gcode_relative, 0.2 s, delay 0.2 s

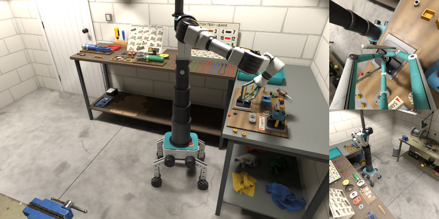R 424 -123 900, -48 13 -87, 84 -23 -50, 20, tips 0 -15 198, 15 7 199, -16 7 199. Base. Camera 22 -1445 1658, -9 83 -54, 100 9 -2

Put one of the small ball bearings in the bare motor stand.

G91 G1 X2.1 Y-0.1 Z-3.0 A0.0 B0.0 C0.0 S5.0
